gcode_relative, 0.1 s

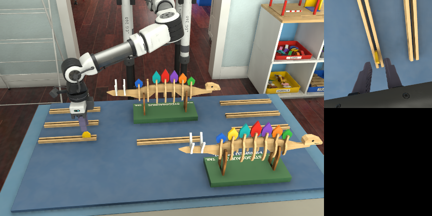R 750 -308 77, 0 1 -100, -100 -1 0, 26. Base. Camera 1569 -99 739, -81 7 -59, 8 100 1

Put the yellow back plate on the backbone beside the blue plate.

G91 G1 X0.4 Y0.3 Z-4.1
